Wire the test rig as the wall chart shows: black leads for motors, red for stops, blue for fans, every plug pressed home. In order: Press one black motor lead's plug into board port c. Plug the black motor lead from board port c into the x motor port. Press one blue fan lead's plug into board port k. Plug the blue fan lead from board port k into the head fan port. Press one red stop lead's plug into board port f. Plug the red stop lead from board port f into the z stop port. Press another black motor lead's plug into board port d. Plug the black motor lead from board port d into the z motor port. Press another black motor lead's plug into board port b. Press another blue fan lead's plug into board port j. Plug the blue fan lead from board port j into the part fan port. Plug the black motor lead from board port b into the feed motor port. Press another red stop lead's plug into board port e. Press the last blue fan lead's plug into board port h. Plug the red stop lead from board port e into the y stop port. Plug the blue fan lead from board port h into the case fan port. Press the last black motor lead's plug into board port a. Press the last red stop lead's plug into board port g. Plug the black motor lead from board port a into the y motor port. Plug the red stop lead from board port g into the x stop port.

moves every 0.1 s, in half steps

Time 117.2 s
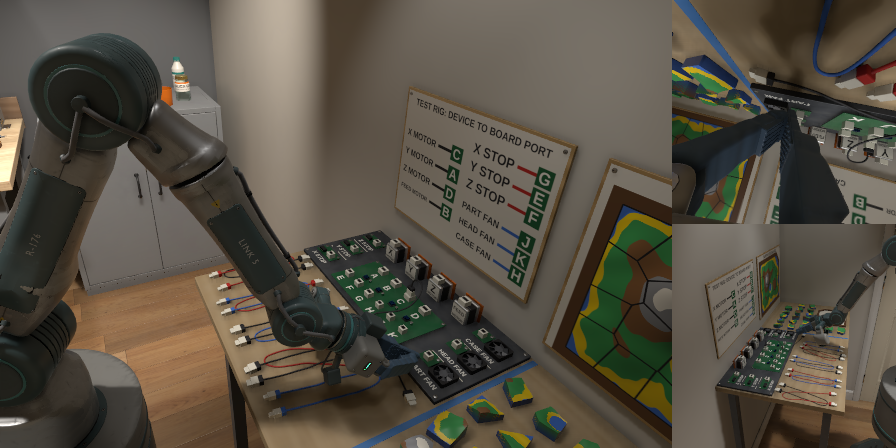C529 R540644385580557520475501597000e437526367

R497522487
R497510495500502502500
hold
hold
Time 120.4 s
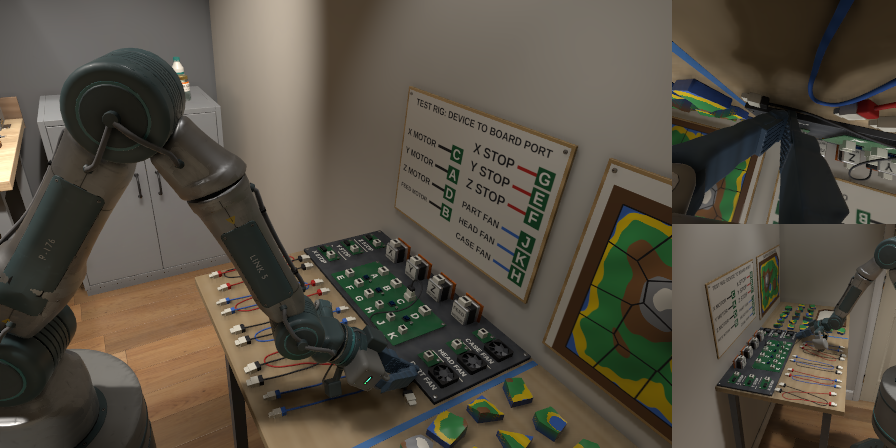C529 R540651385579558519477500597000e443530368

R488496497
R484496496
R479496495
R477498495
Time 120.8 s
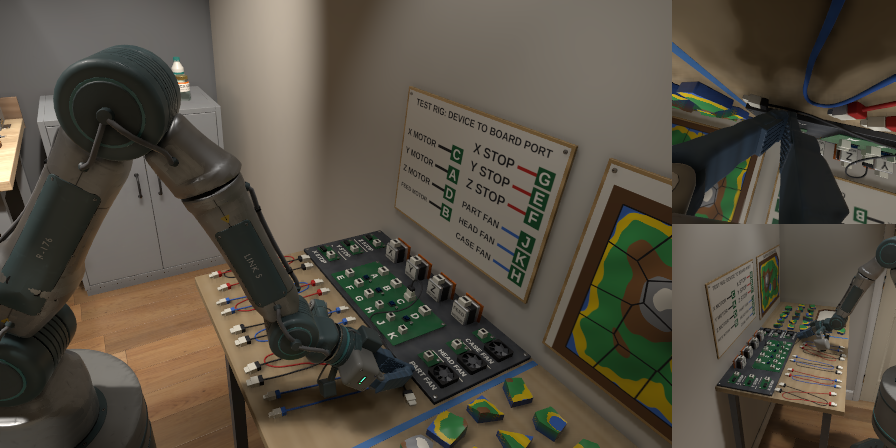C529 R537651385579558519477500597000e442529367

R477498495
R482498496500500502500
R490490498
R496480499
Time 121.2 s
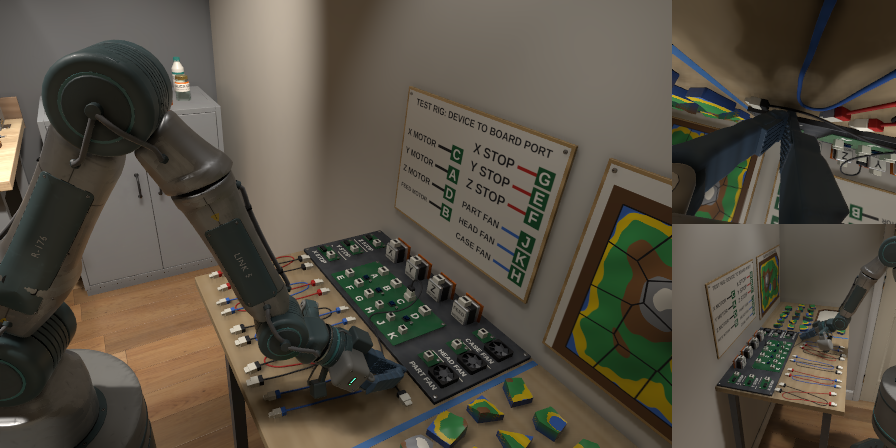C529 R534650384579559519477500597000e439528367

R500464500
R502456500
R500468500
R498486500
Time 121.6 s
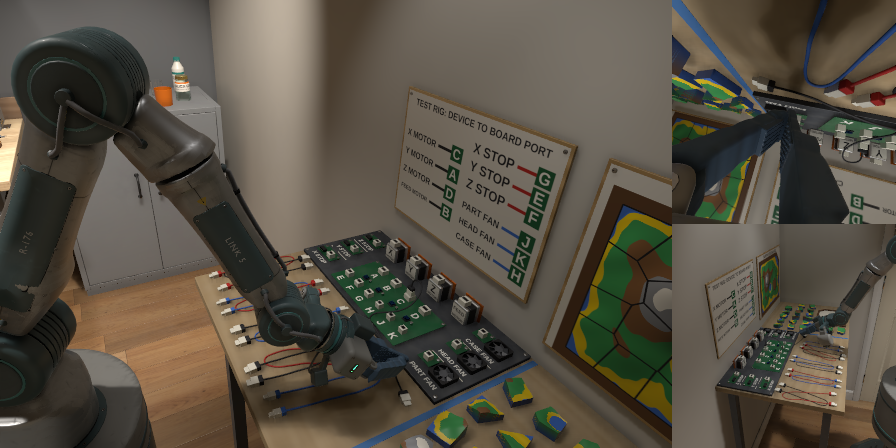C529 R534644384578559519477500597000e434525366

hold
hold
R502490500
R508484502500502498500
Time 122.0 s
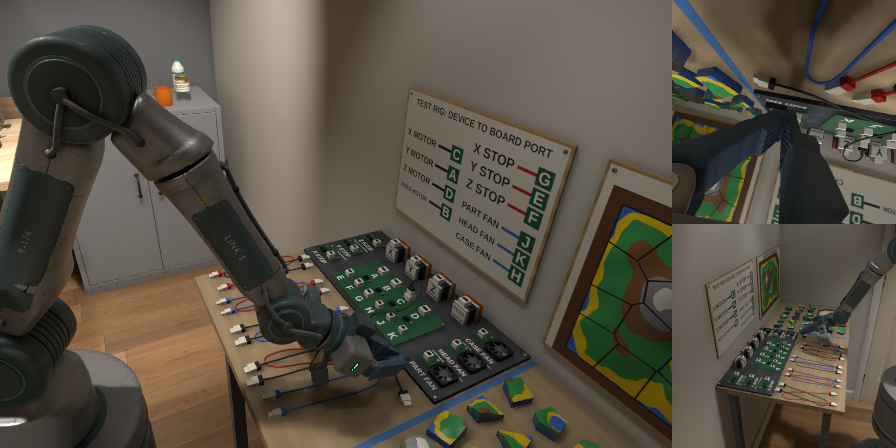C529 R535643384579559519477500597000e433525366

R516498504500506498500
R521518507502506500500
R517526506500504500500
R508520502
